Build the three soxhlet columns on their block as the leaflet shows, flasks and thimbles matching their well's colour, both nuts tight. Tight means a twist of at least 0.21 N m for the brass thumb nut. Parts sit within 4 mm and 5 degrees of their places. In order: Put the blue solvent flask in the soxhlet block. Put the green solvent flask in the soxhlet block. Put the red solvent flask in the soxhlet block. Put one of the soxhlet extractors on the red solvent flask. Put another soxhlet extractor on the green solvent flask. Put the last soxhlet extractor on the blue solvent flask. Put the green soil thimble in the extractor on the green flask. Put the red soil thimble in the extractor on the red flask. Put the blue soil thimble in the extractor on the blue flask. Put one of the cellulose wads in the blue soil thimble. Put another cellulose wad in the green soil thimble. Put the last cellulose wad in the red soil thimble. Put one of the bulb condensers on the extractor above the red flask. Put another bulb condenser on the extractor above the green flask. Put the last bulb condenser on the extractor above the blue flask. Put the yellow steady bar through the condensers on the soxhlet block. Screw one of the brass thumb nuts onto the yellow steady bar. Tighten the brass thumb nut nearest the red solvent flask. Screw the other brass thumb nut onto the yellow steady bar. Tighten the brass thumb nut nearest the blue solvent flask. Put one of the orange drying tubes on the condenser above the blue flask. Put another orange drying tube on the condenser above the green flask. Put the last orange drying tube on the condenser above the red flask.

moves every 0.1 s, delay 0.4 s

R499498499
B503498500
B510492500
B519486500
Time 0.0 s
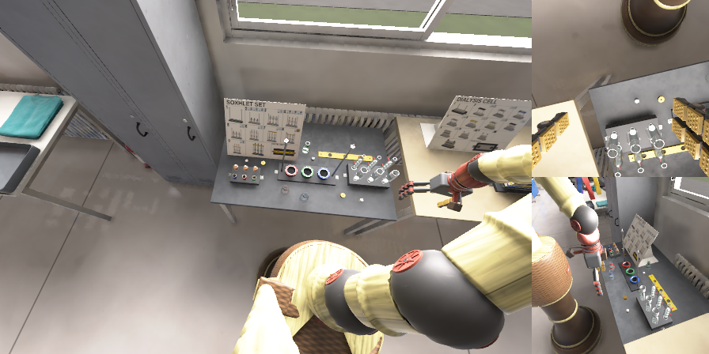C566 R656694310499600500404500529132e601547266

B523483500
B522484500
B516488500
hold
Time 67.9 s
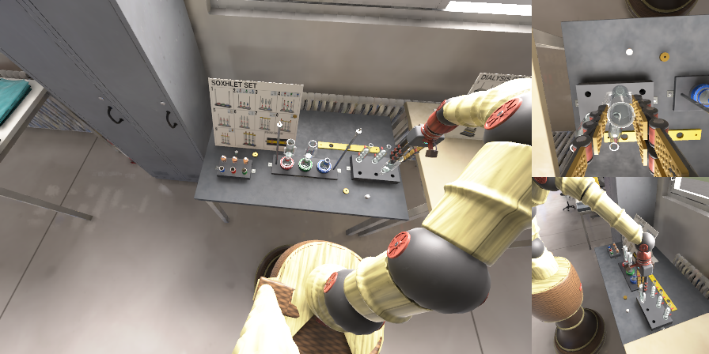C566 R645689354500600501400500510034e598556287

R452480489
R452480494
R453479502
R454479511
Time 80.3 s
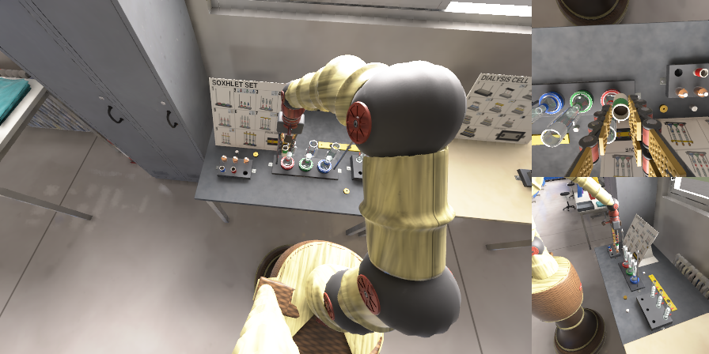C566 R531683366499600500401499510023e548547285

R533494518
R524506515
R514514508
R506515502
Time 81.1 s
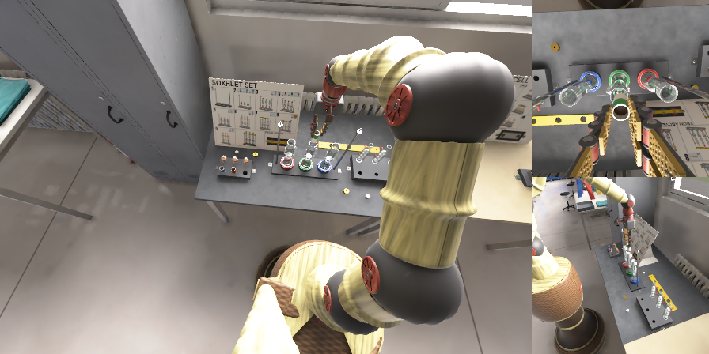C566 R561676377499600499400499510023e559548289

R501506499
R500513499
R500517499
R500516499
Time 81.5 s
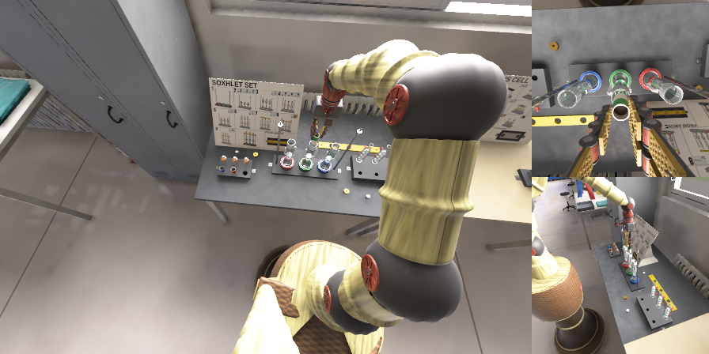C566 R561678377500600500400500510023e560549291

R501516498
R501514498
R501512498
R500510498
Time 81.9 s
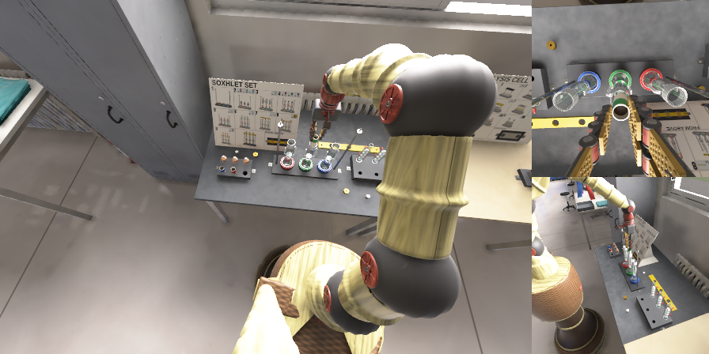C566 R561683378500600499400500510023e560551293

R500506498
hold
R501498499
hold
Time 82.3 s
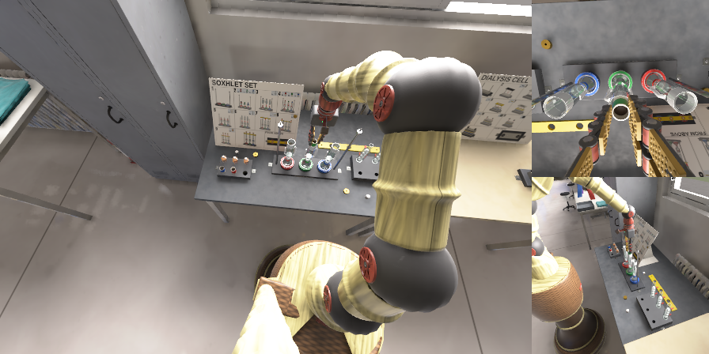C566 R561690377500600500400500510023e560554296

R501498499500500500514
R501498499500500500512
hold
hold
hold
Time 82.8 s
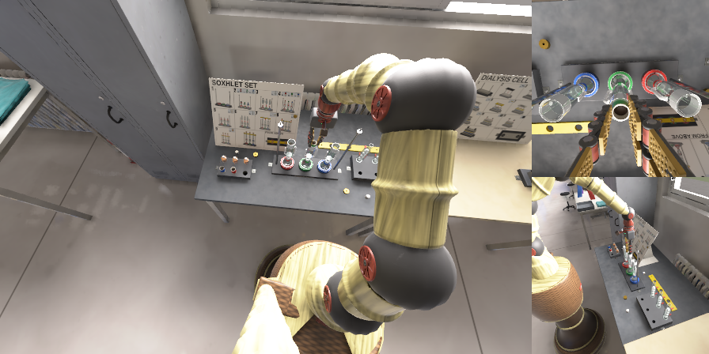C566 R561692377500600500400500510023e560555297

hold
hold
hold
R497488497
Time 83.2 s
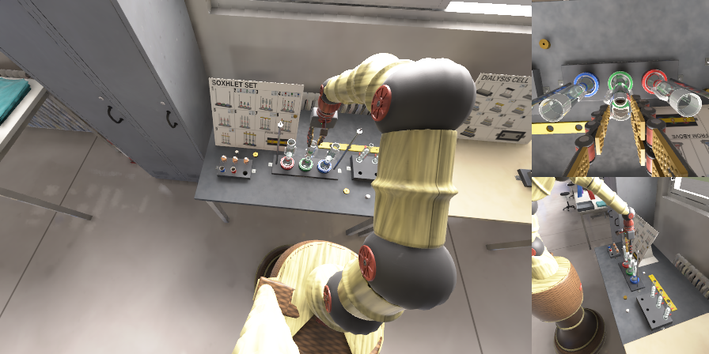C566 R561692377500600499400500510034e560555297

R492479494501500500520
R482479488
R471488482
R460496480
R454501482
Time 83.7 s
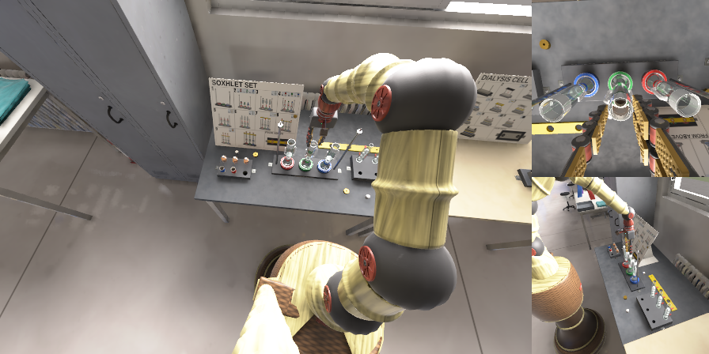C566 R561691377500600499400500510035e559554296

R452504485
R452503489
R452504491
R451506494
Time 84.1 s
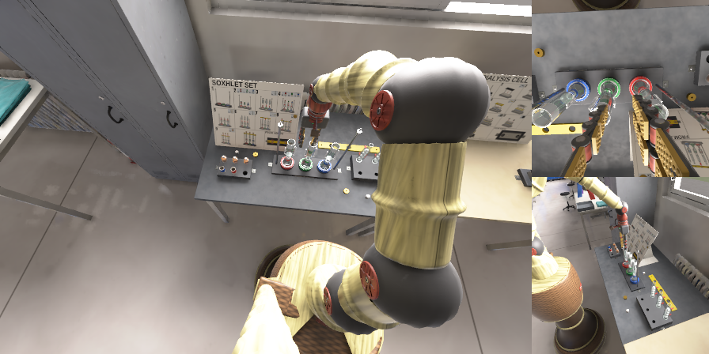C566 R549685371500600501400500510037e554549290

R452511497
R453515499
R455520500
R456523501
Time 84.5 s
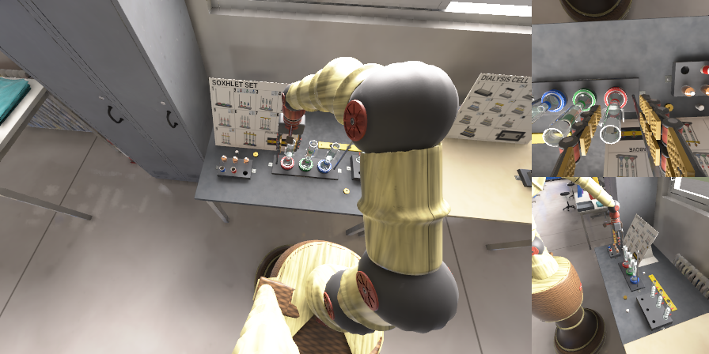C566 R528688366501600500401501510055e546549288

R458525502
R458526502
R458526502
R458526501
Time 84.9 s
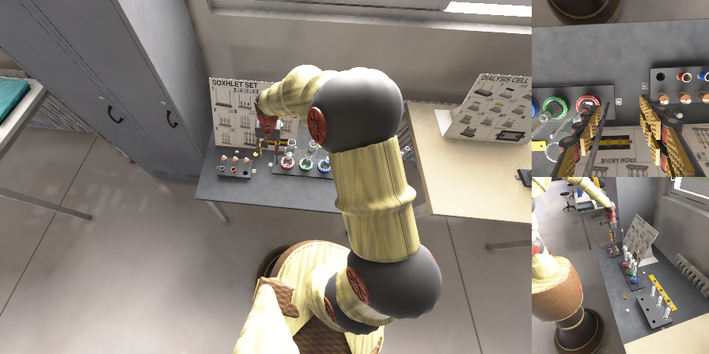C566 R508695366501600500401501510055e535555292

R458526501
R459526500
R464527499
R471527498
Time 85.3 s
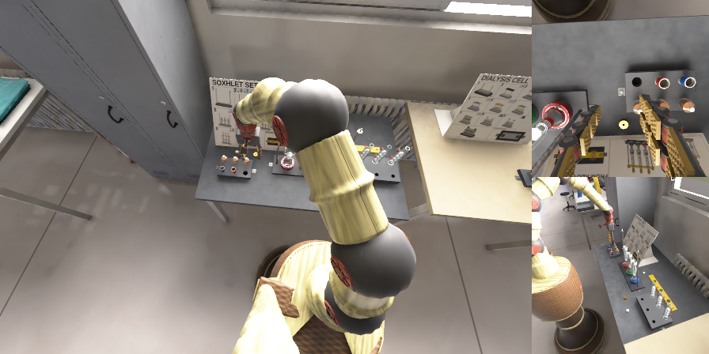C566 R489706367501600500401501510055e524564299

R482524498
R492520499
R498511500
R501503499
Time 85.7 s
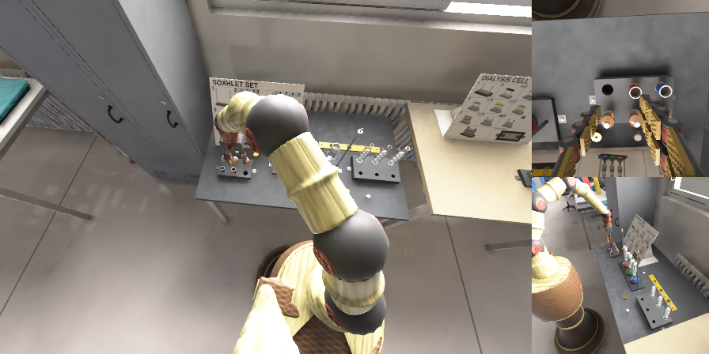C566 R472719367501600500400501510055e513575303

hold
hold
R500509499500500500486
R500520500
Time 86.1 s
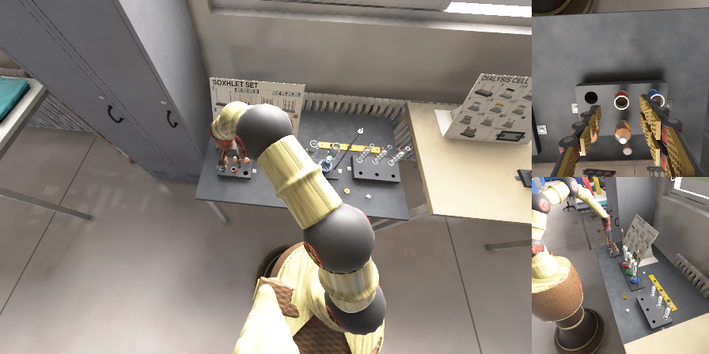C566 R467728366501600500400501510055e509582305

R500524499
R500517500
R501508498
hold
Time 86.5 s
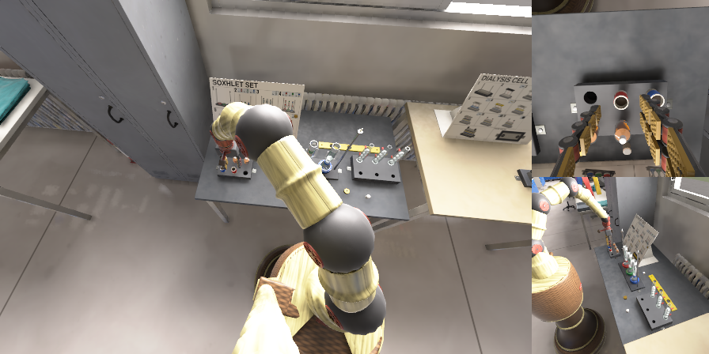C566 R467729367500600500400500510055e508583306

hold
R501498499500500501479
hold
hold
